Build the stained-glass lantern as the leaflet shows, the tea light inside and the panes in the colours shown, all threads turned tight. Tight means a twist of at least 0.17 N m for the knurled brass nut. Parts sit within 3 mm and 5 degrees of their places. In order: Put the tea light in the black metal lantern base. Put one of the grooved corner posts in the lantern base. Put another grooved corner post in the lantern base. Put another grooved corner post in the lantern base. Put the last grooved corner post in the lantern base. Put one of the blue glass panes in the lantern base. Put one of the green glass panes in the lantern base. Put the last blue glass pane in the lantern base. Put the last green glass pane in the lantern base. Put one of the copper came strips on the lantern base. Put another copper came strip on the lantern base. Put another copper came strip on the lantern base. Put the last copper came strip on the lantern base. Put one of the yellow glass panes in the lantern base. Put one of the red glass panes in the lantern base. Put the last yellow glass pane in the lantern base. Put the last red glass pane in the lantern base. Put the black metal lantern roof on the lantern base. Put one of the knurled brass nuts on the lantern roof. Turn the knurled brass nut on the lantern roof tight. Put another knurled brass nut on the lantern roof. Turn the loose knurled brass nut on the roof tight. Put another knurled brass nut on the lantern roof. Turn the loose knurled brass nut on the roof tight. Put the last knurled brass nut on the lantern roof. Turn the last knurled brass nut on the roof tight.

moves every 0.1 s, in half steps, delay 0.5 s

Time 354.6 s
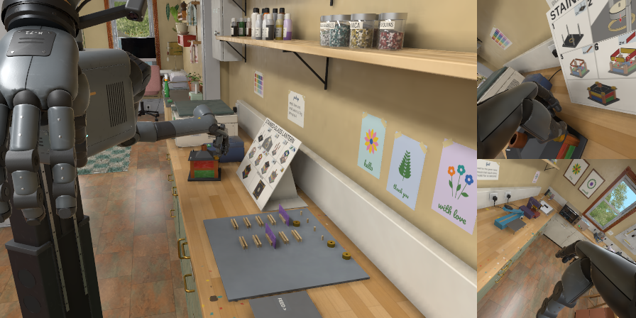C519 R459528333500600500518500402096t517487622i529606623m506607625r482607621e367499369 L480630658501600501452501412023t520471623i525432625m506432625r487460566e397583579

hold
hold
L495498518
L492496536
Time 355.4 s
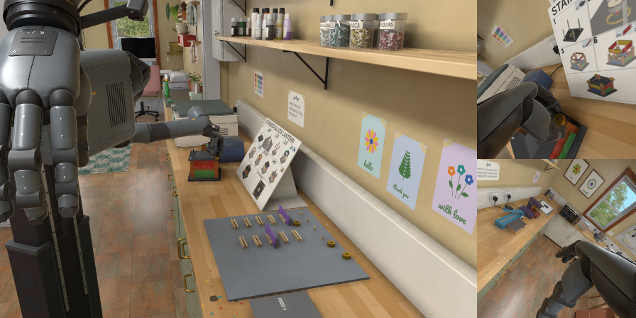C519 R459528333500600500518500402096t517487622i529606623m506607625r482607621e367499369 L475631657500600500453500412026t517475623i525432625m506432625r487460566e394583578

L525502510t502495500
R500500500 L530502500t503496499
L529502488e512502503
L523502477
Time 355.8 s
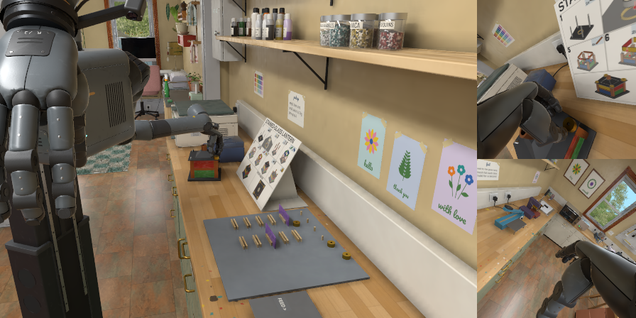C519 R459528333500600500518500402096t517487622i529606623m506607625r482607621e367499369 L474630664500600500453500412030t515478624i525432625m506432625r487460566e397581582

L510500475t501502500
L500500474t500503501
R500500500 L485502477t499504501
L477502481t498505501
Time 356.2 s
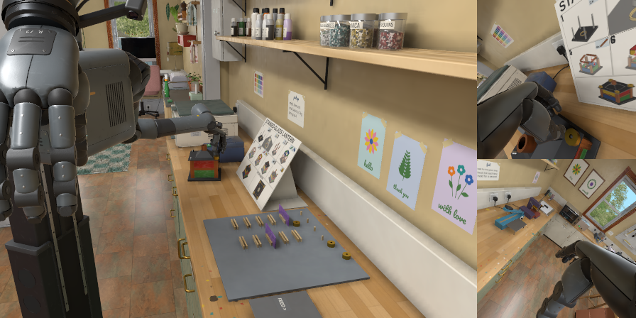C519 R458528333500600500518500402096t517487622i529606623m506607625r482607621e367498369 L479631666500600500452500412023t516472623i525432625m506432625r487460566e401581584

L469504482t497507501
L465504484t496507501
L475504490t496507501
L492500497t498502501
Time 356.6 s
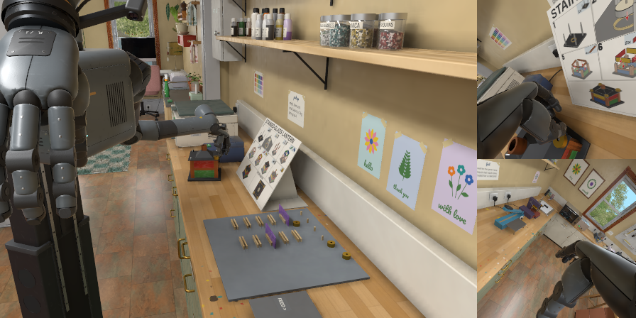C519 R459528333500600500518500402096t517487622i529606623m506607625r482607621e367499369 L481630660500600500452501412021t519470623i525432625m506432625r487460566e399583581

Lt500499500
Lt501497500
hold
hold
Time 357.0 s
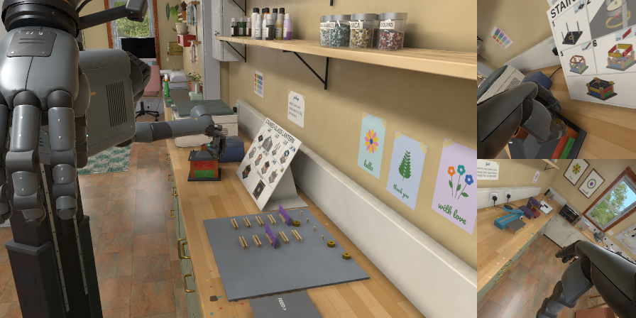C519 R459528333500600500518500402096t517487622i529606623m506607625r482607621e367499369 L476631657500600500453500412027t517476624i525432625m506432625r487460566e394583578

R496500500 L495498516
L492498534
L496498538
L504500532t500498499
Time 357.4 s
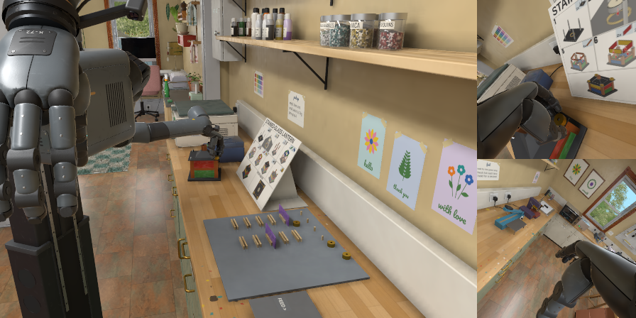C519 R459528333500600500518500402096t517487622i529606623m506607625r482607621e367499369 L475631657500600500453500412027t516476624i525432625m506432625r487460566e394583578

L512502527t501495499
L521502519t502493499
L527502510t503493499
L530502500t503494499
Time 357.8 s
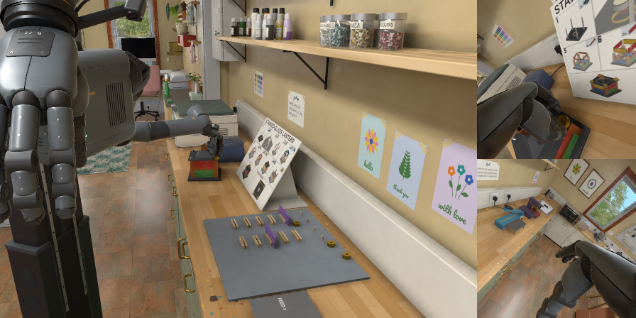C519 R458528333500600500518500402096t517487622i529606623m506607625r482607621e367498369 L474630662500600500453500412030t516479625i525432625m506432625r487460566e395582581

L529502488t504496499
R502500498 L525502478t504499500
L512500473t501501500
L500500474t500503501
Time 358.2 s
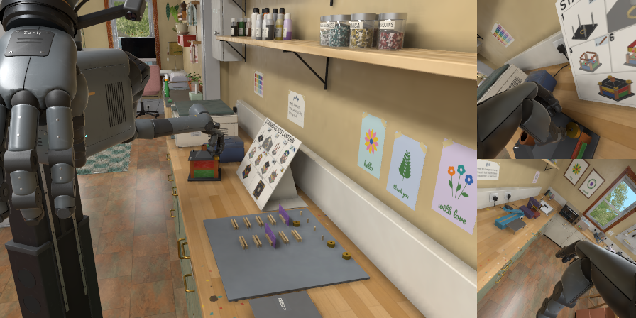C519 R458528333500600500518500402096t517487622i529606623m506607625r482607621e367498369 L476630666500600500453500412028t514476624i525432625m506432625r487460566e399581584

R500500500 L485500479t499503501
L477500483
L471502482t498504501
L467504484t496505501
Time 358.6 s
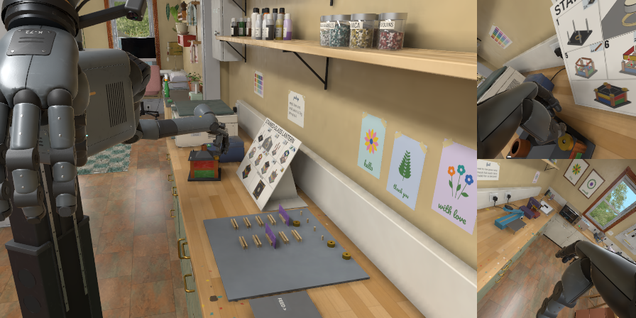C519 R459528333500600500518500402096t517487622i529606623m506607625r482607621e367498369 L482631663500600500452500412023t518471623i525432625m506432625r487460566e401582583

L475506488
hold
L500500500t500499500
hold
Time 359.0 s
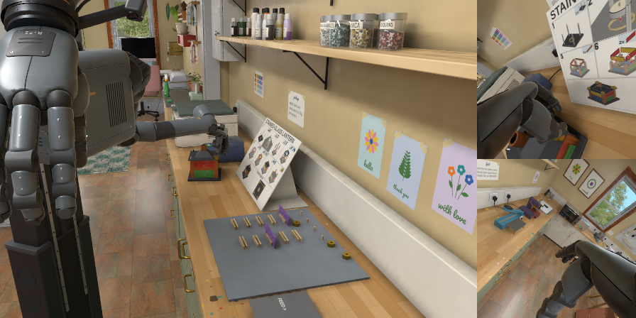C519 R459528333500600500518500402096t517487622i529606623m506607625r482607621e367499369 L479630658501600501452501412023t520471623i525432625m506432625r487460566e396583579

hold
hold
R496500500 L500500500500490500500
L502500500500476500500
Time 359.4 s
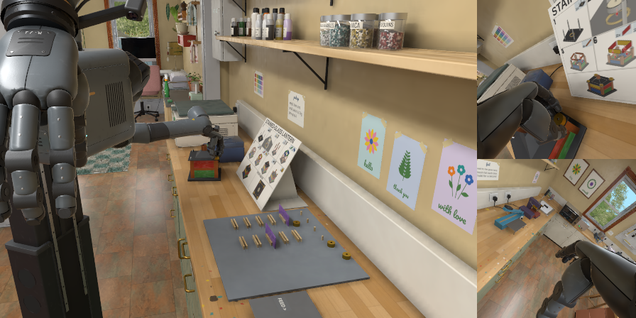C519 R459528333500600500518500402096t517487622i529606623m506607625r482607621e367499369 L475631656500600500453501412027t516476624i525432625m506432625r487460566e394583578

L502500500500450500500
L502500502500426500500e561532484
L502502500500418500500
L502500500500420502500
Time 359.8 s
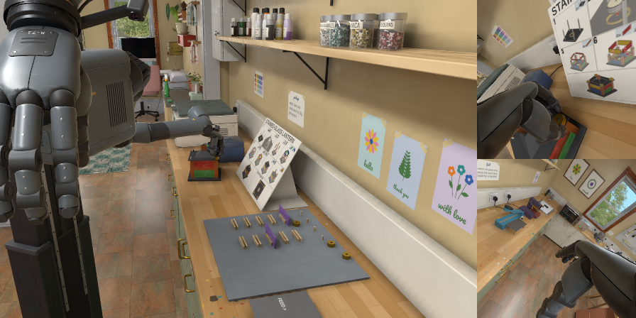C519 R459528333500600500518500402096t517487622i529606623m506607625r482607621e367499369 L475631657500600500455500411026t516475624i525432625m506432625r487460566e394584577

R502498500 L500500502500422502500
L498500502502424502500
L498500502500418502500
L500500502500416502500e591488514
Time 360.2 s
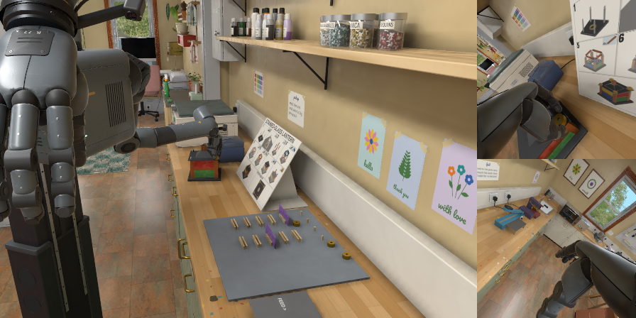C519 R459528333500600500518500402096t517487622i529606623m506607625r482607621e367498369 L475631657501600500500500400026t516475624i525432625m506432625r487460566e406590574

L502498500500438502500
L500500500500464502500
L498500500500484500500
R496500500
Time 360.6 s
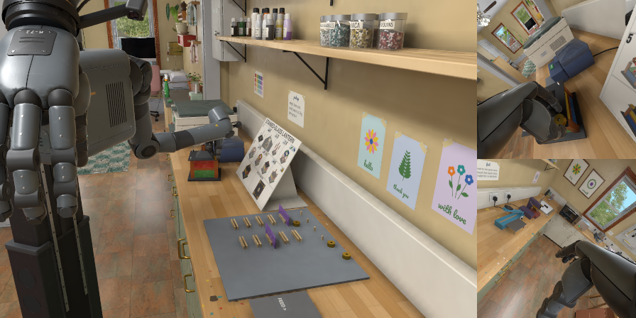C519 R459528333500600500518500402096t517487622i529606623m506607625r482607621e367499368 L475631657500600500548500412026t516475624i525432625m506432625r487460566e424592573

hold
hold
L502502502
L502504502
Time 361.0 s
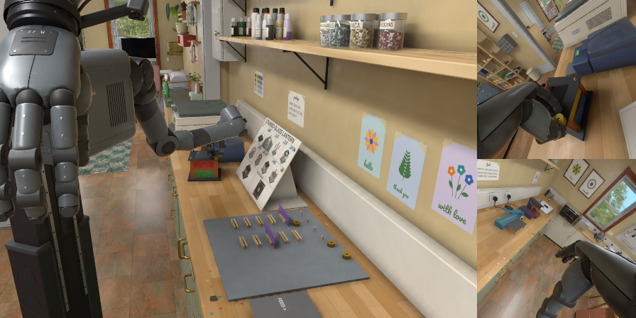C519 R459528333500600500518500402096t517487622i529606623m506607625r482607621e367499368 L476631657500600500578500438026t516475624i525432625m506432625r487460566e434590575

L500504500
L500504500
Lt501495500i500504500m500503500
L500500500t501493500i499506500m500505500
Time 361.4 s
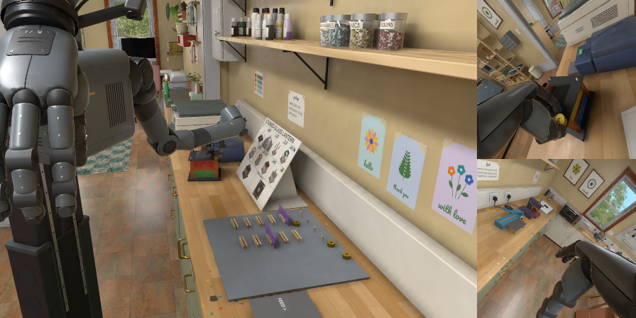C519 R459528333500600500518500402096t517487622i529606623m506607625r482607621e367499369 L475631657500600500579500438026t516475624i525432625m506432625r487460566e434590575

Li499506500m500505500
Lt500499499i499507499m500505500
Lt500496499i500503499m500501500
Lt501485496i499507498m500505498r500499499
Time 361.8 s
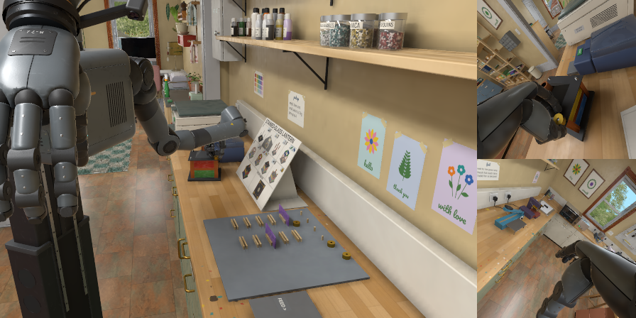C519 R459528333500600500518500402096t517487622i529606623m506607625r482607621e367499369 L475632657500600500579500438026t516474624i525432625m506432625r487460566e434590575

Lt503474492i499511496m500509496r500500497
Lt504468487i499515494m500512494
Lr500500497
Lt504470488i499516494m500513494r500500497
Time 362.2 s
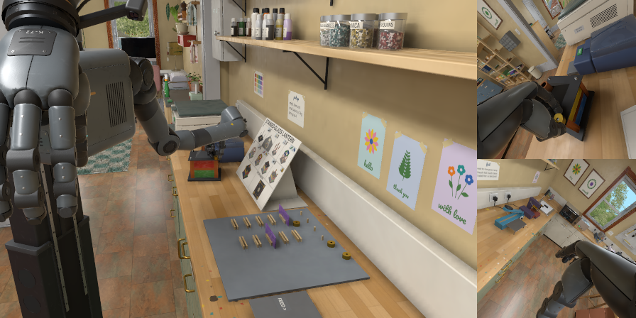C519 R459528333500600500518500402096t517487622i529606623m506607625r482607621e367499369 L475632657500600500579500438018t517472624i525437625m506437625r487460566e434590575

Lr500500497
Lr500500497
hold
L498498500500502500500t505470488r500499497
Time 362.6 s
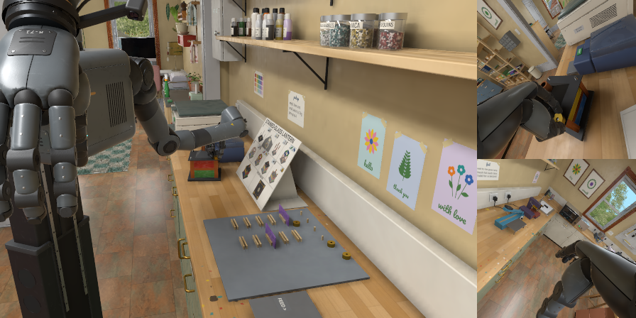C519 R459528333500600500518500402096t517487622i529606623m506607625r482607621e367499369 L476632657500600500579500438015t516469624i525438625m506438624r487460564e434590575

L498498500500516500500
L498498500500530500500
L498498500500538500500r500499499
L500498500500538500500
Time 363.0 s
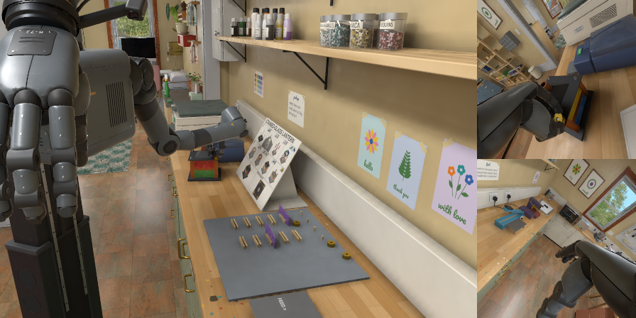C519 R459528333500600500518500402096t517487622i529606623m506607625r482607621e367499369 L476632657500600500579500438015t516469624i525438625m506438624r487460560e434590575

L500498500500524500500
L500498502500510500500
hold
hold
